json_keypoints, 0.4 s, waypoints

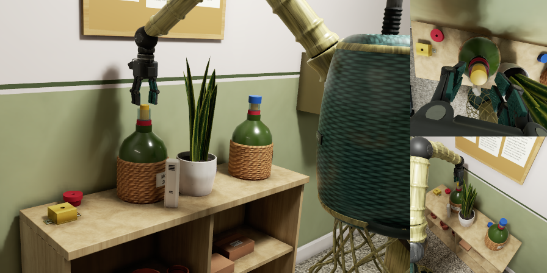R 763 -471 387, 1 0 -100, -79 -62 -1, 59. Camera 489 1202 667, 2 -97 -24, -100 -3 5
{"arm": {"points": [761.8, -471.0, 507.0, 793.8, -446.2, 387.2, 731.3, -495.0, 386.7]}}

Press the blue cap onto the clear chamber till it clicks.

{"arm": {"points": [721.5, -435.0, 528.5, 753.9, -411.0, 408.7, 691.2, -459.6, 408.3]}}
